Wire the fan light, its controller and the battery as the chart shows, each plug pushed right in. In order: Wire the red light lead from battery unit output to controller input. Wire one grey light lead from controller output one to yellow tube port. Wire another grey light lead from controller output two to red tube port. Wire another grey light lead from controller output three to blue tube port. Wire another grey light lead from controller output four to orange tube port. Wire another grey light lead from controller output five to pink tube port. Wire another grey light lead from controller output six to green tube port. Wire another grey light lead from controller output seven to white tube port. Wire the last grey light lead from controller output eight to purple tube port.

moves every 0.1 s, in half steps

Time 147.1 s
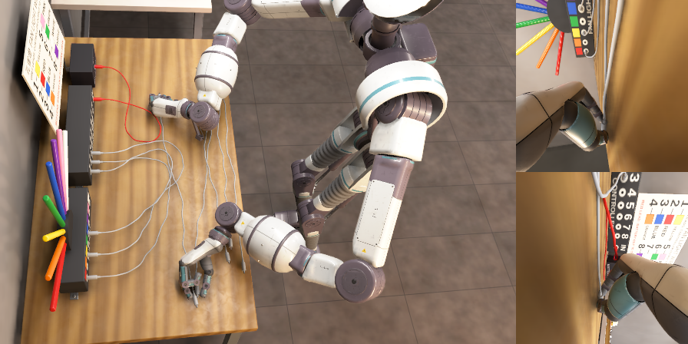C558 R468898565475550583403488478000t520547651i524574653m509554589e536830628 L513897381513549414597513522007t519461653i524421655m509446592e621832374

Rt502497501i500499500m500500496 Lt511503501
Rt502495502i500502501m500500496 Lt511504501i499500500
Rt502495502m500500497 Lt512504501
Ri499503501m500501499
Ri500501500m500501502 Lt513505502i500501500
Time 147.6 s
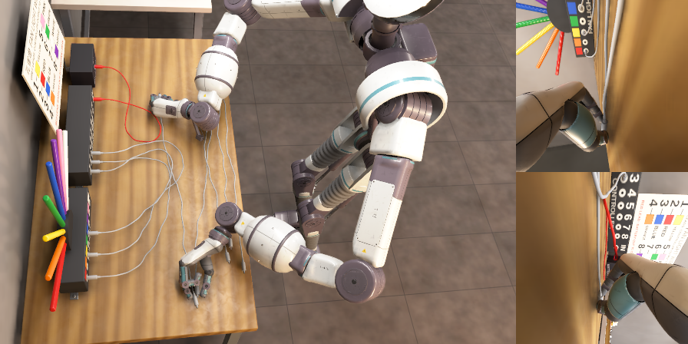C558 R468898565475550583403488478000t519544652i524575654m509554583e536830628 L513897381513549414597513522007t519461652i523421655m509446592e621832374

Rm500500504
Ri500501500m500500504 Lt513505502
Rt503495501i500502501m500500504 L501506494t514505502
L501502494
Rm500500502 L503506494
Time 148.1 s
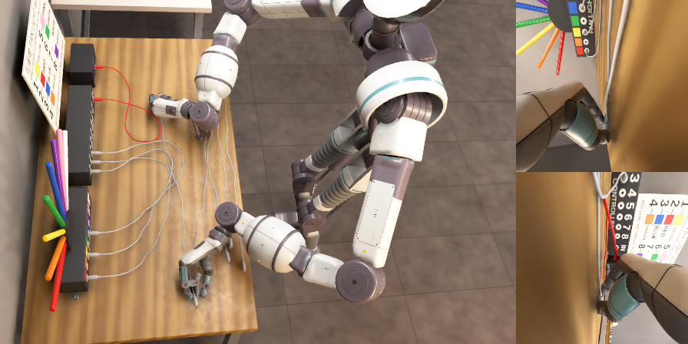C558 R468898565475550583403488478002t518543652i524576654m509554589e536830628 L513896380513549414597513522008t523462654i523422655m509446592e621832374

L503512494t512505501
Rt503496501m500500501 Lt511506501
Rm500500501 L501514496
Lt510506501
hold
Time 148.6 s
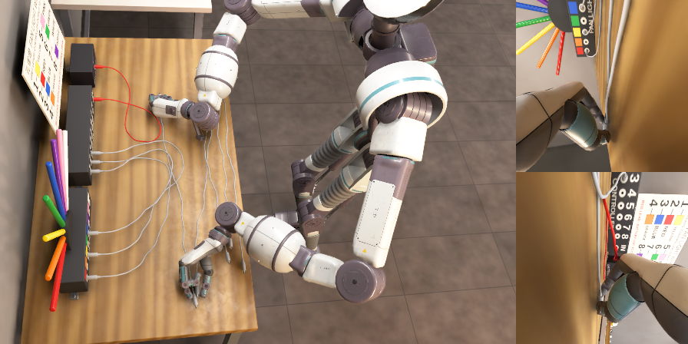C558 R468898565475550583403488478003t518542652i524576654m509554590e536830628 L513896380513549414597513522008t522462653i523422655m509446592e621832374

hold
Rt503500501i500499500m500500501 L503514494t505501501i500502500
R500508500t504505500i501494499m500500499 Lt501496500i501505500
Rt504512497i502488496m500500496 L503514494t500495500i500503500
Rt505516495i503483494 Lt501499500
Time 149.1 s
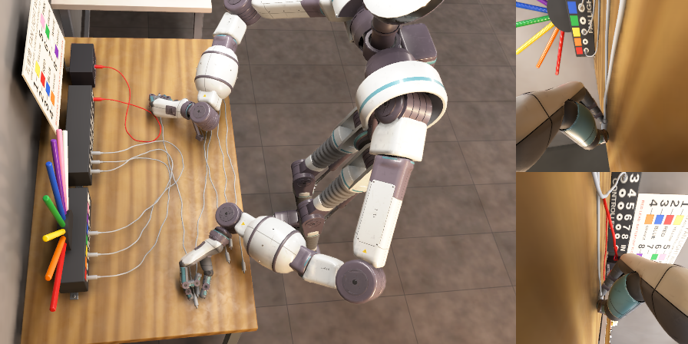C558 R468898564475550583403487478000t519547651i524575654m509554588e536830628 L513897380513549414597513522005t518460653i523422656m509446592e621832374

Rt504514496i503483494m500500496 Lt503496499i501507498
Rm500500496 Lt505490497i502513496m500500497
Rm500500496 Lt505483495i503518494m500501496
Rm500500496 Lt505483495i503517494
Rm500500496 Lt505483495i503517494m500500496
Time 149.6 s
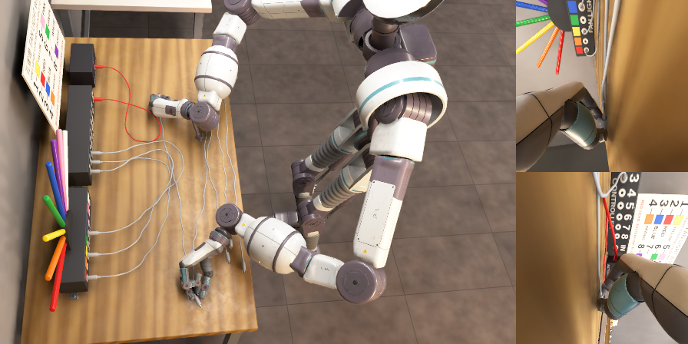C558 R468898564475550583403487478000t519548651i524575654m509554583e536830628 L513897380513549414597513522000t518456652i524426654m509447589e622832374

Li503517494m500500496
Rm500501498 Lm500500496
Li503518494m500500496
hold
L500506500m500500496
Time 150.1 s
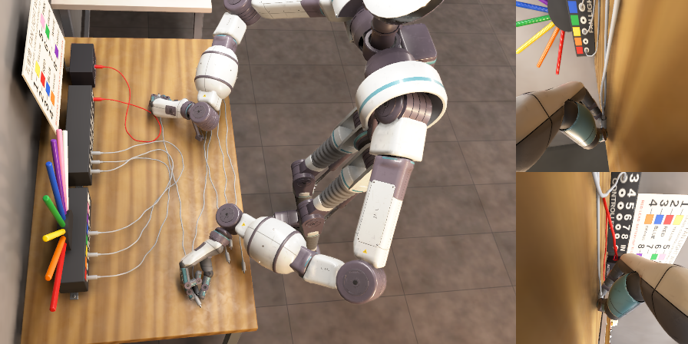C558 R468898564475550583403487478000t519548651i524575654m509555579e536830628 L513897380512549414597513522000t518456652i524427655m509446583e622832374

Lt505484495m500499497
L500506500
Lm500499498
Lm500499499
L500504500t504492497i502510496m500500502
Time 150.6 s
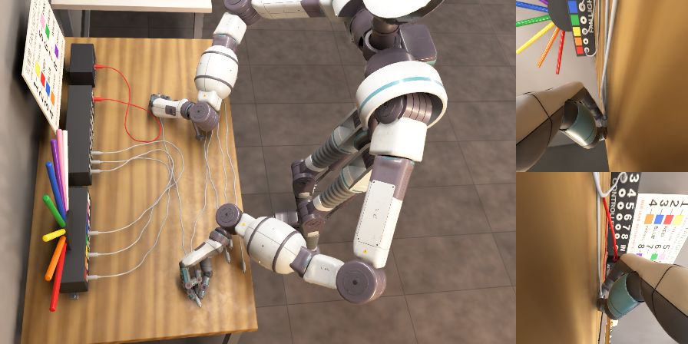C558 R468898564475550583403487478000t519548651i524575654m509555579e536830628 L513897380512549414597514522000t519453652i524429654m509445579e622832374

L500502500t503502500i500500499m500501509
Lt502508502i499493501m500501507
L500500500t502509502i499492501m499500510
L500498500t503509502i499492501
L500496500t503508501i500497500m500501504
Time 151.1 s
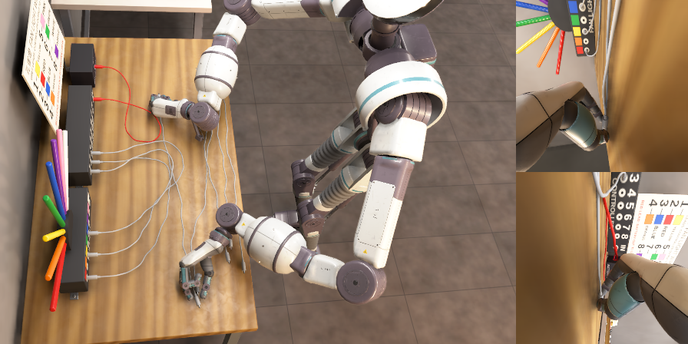C558 R468898564475550583403487478000t519548651i524574654m509555579e536830628 L513896380513549414597513522008t520462653i523420655m508446592e622831373

L500490500m500500502
L498482500500498500500i500501500
L496476499500490500500t500499500e486494500
L496470499500482500500t499497500
Rt503512496i503483494m500500499 L495446495500476500500
